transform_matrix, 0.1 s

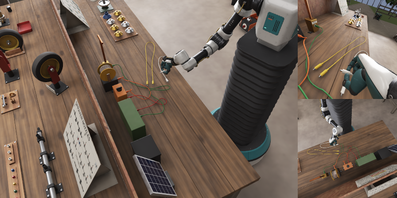R 404 -473 55, 36 -8 -93, -39 -92 -7, 1, tips 18 35 106, 18 57 108, 7 45 63, -10 43 56, -22 42 51. Base. Camera 1308 391 1313, -42 -48 -78, -71 70 -5
matrix: 0.847 -0.393 0.357 0.404 -0.391 -0.917 -0.081 -0.473 0.359 -0.071 -0.931 0.055; gripper: 0.001; thumb: 0.018 0.035 0.106; index: 0.018 0.057 0.108; middle: 0.007 0.045 0.063; ring: -0.010 0.043 0.056; little: -0.022 0.042 0.051
base: 0.000 0.000 0.000

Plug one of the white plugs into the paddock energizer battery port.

matrix: 0.734 -0.597 0.324 0.411 -0.583 -0.799 -0.150 -0.482 0.348 -0.078 -0.934 0.058; gripper: 0.000; thumb: 0.019 0.039 0.104; index: 0.019 0.053 0.106; little: -0.021 0.041 0.052
